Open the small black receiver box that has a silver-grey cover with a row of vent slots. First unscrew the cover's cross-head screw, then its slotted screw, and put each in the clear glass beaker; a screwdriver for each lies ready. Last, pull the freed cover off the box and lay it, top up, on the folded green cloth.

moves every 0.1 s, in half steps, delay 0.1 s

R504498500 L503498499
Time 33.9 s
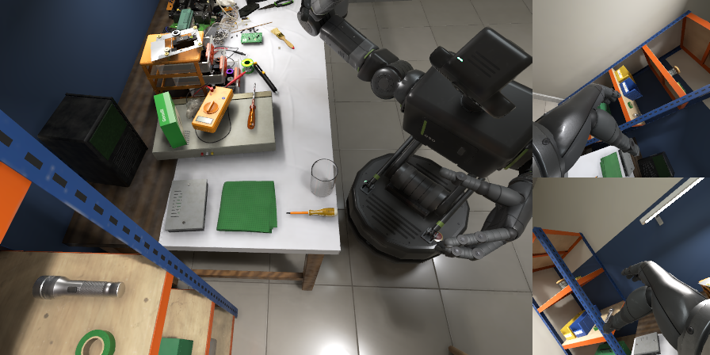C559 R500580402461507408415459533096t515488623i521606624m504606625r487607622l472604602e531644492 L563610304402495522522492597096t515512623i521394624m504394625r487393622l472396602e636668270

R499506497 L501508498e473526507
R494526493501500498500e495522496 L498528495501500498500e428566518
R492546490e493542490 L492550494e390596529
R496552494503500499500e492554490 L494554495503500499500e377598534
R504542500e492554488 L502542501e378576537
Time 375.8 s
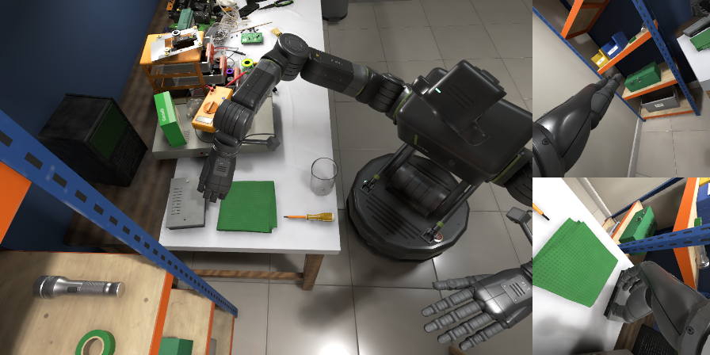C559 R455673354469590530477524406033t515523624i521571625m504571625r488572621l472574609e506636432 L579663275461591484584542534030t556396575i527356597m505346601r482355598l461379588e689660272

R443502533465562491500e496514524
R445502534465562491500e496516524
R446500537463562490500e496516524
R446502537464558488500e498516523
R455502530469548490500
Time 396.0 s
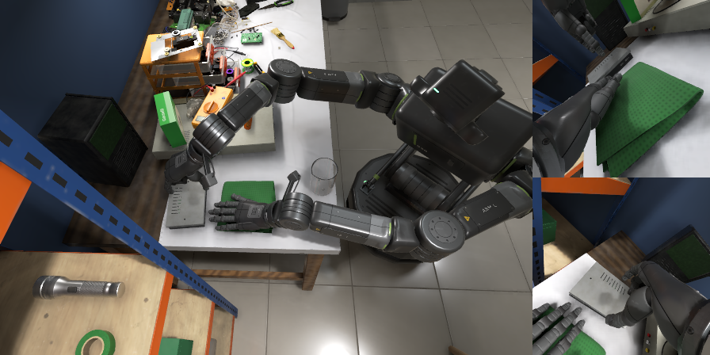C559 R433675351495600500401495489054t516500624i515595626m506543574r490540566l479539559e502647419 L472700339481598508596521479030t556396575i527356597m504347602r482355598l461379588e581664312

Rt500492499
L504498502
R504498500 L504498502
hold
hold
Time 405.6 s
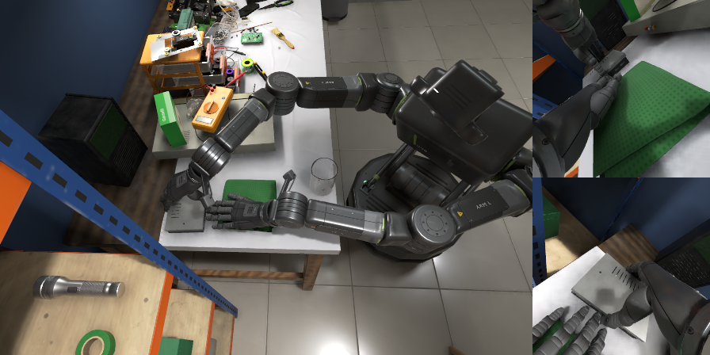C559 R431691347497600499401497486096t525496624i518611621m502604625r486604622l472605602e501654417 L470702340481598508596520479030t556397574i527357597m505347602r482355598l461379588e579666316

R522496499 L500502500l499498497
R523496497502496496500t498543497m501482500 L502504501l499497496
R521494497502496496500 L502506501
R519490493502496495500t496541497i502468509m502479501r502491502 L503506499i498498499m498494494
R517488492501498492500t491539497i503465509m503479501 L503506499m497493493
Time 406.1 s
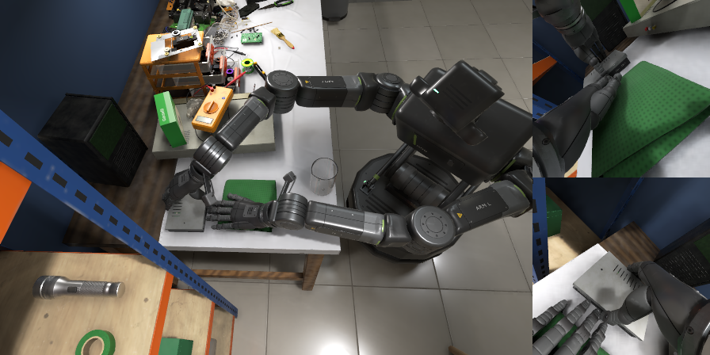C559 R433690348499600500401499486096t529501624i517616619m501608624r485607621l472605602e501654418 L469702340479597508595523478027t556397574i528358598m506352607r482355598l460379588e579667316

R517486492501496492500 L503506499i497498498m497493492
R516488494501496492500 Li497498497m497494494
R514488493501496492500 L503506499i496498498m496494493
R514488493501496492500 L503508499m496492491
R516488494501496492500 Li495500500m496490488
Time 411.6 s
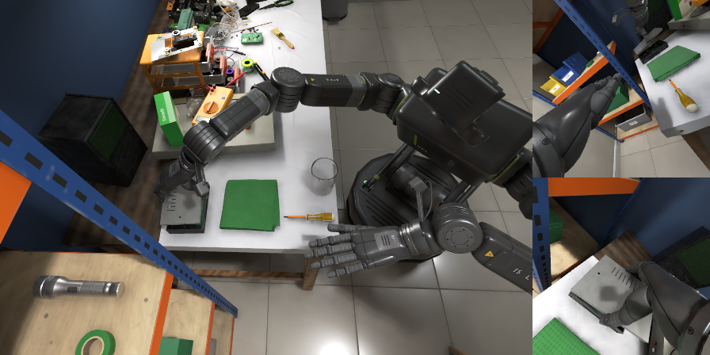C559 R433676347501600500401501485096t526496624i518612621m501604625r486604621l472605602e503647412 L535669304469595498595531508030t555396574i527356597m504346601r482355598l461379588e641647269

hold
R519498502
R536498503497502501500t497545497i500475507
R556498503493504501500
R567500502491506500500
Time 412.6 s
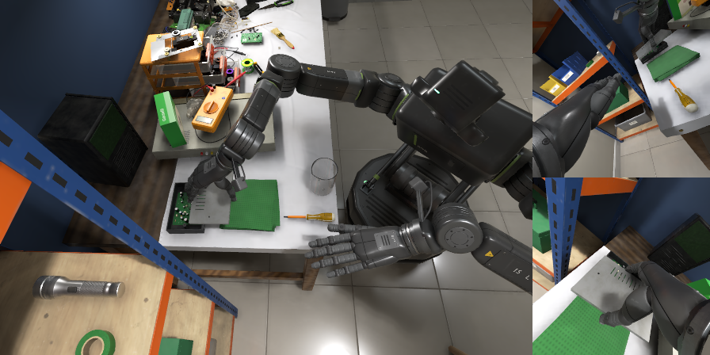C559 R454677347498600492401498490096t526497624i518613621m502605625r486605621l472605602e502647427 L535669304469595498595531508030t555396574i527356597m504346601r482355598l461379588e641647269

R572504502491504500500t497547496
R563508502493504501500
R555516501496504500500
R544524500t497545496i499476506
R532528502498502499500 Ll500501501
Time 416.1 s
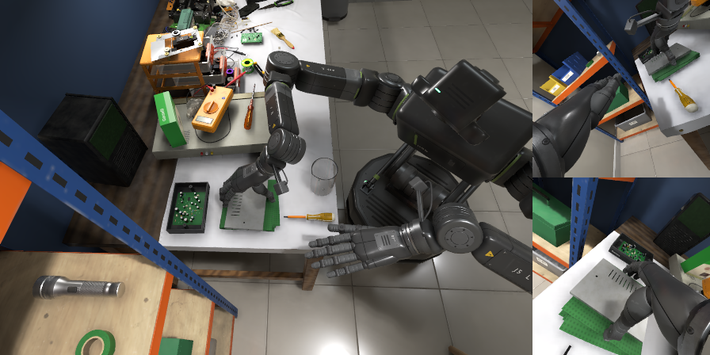C559 R474688346497599485400496495096t513480619i521612620m505613621r487613618l471610598e501650435 L535669304469595498595531508030t555396574i527356597m504346601r482355598l461379588e641647269

Rt500497498
Rt502497499i500502499m500502499 L502498501
Rt502498499i500504498m500503498r500504498l500503497
Rt501495497i500505497m500505497r500506496l500505496
R502496501i500504497m500504497
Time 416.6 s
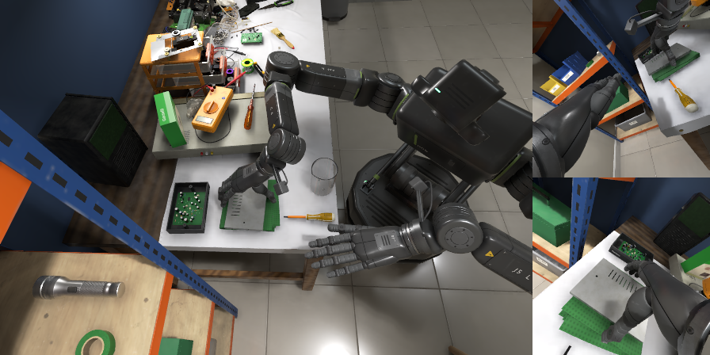C559 R474688346497599485400496495096t516476617i521618617m504618618r487618615l472614595e501650435 L535669304469595498595531508030t555396574i527356597m504346601r482355598l461379588e641647269

Rr500502498
hold
Ll500501501
Ll499498497
hold
R504488500
R504474500501500503500
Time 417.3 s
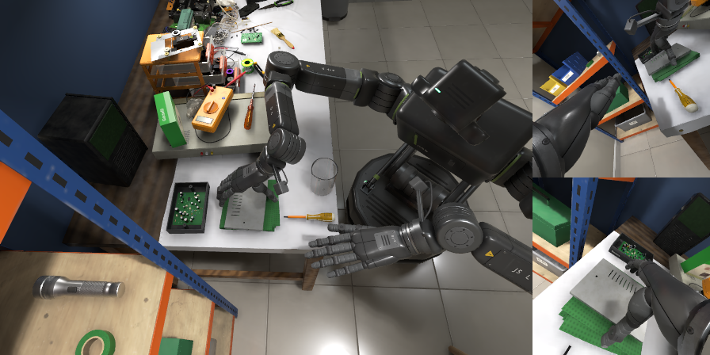C559 R474687346496599485400496495096t515472614i521621615m504621616r487622612l471618591e501650435 L535669304469595498595531508030t555396574i527356597m504346601r482355598l461380589e641647269

R504458502500498509500
R503446503502496514500 Ll500498497
R504438511503496521500
R505436518504494530500e508476510
R504436524504492539500e510476522
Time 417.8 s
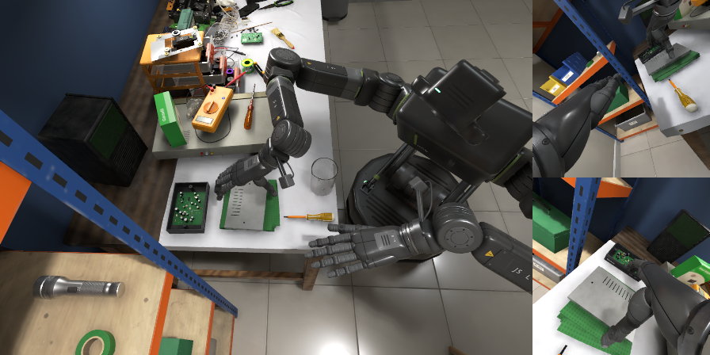C559 R474678347488598486401487493096t515472614i521621615m504621616r487622612l471618591e502647434 L535669304469595498595531508030t555396574i527356597m504346601r482355598l461379588e641647269

R503442528505492542500e508482526
R503444528505492542500e506490525
R503444528504492544500e507490527
R504456526505492537500
R502462519504494530500
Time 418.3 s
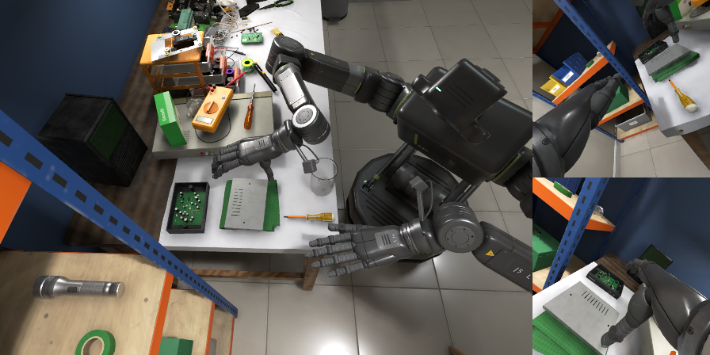C559 R473663354456589488412455486096t515472614i521621615m504621616r487622612l471618591e504643441 L535669304469595498595531508030t555396574i527356597m504346601r482355598l461379588e641647269

R503476512502496519500
R504486506
hold
hold
hold
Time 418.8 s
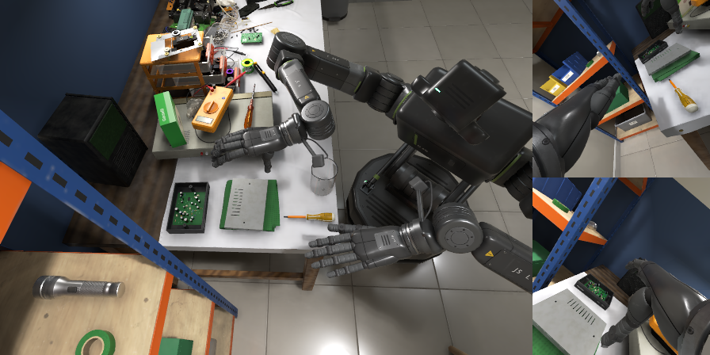C559 R473658356444582488420443482096t515472614i521621615m504621616r487622612l471618591e505642445 L535669304469595498595531508030t555396574i527356597m504346601r482355598l461379588e641647269

hold
hold
hold
hold
hold
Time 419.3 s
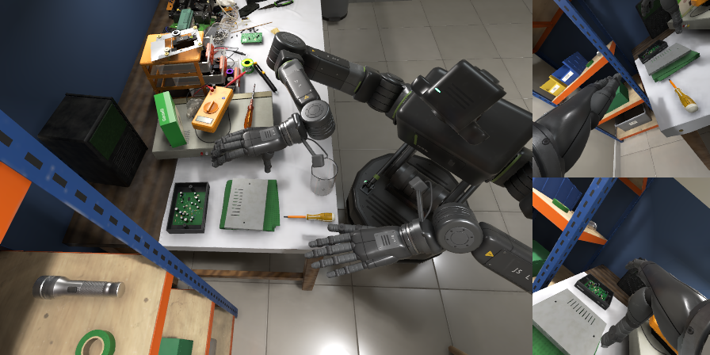C559 R473658356444582488420443482096t515472614i521621615m504621616r487622612l471618591e505642445 L535669304469595498595531508030t555396574i527356597m504346601r482355598l461379588e641647269

hold
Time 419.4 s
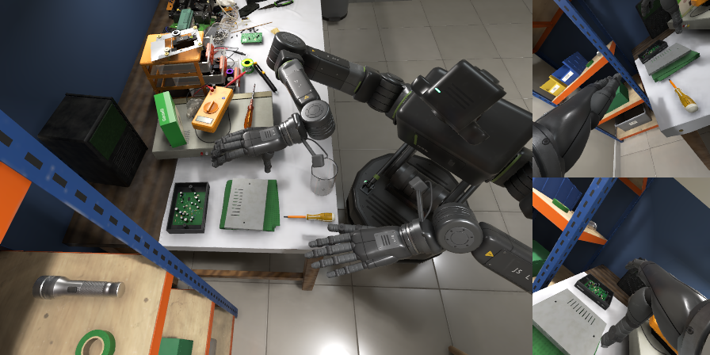C559 R473658356444582488420443482096t515472614i521621615m504621616r487622612l471618591e505642445 L535669304469595498595531508030t555396574i527356597m504346601r482355598l461379588e641647269

hold
R502498501
hold
hold
hold
hold
hold
hold
Ll500501500
hold
Ll499497497
hold
hold
Ll500501500
Ll500501500
hold
Ll499496495
hold
hold
Ll500498497
Ll500501501
hold
Ll500497496
hold
hold
hold
Ll499498497
hold
hold
hold
hold
hold
hold
hold
hold
hold
hold
hold
hold
hold
hold
hold
hold
hold
hold
hold
hold
hold
hold
hold
hold
hold
hold
hold
hold
Ll500501500
hold
Ll500497497
Ll499496495
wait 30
Ll500501500
hold
Ll500497497
hold
hold
Ll500500499
hold
hold
Ll499497496
hold
hold
hold
hold
hold
hold
hold
hold
hold
hold
hold
hold
hold
Ll500501501
Ll500498497
hold
hold
hold
hold
Ll499498497
done
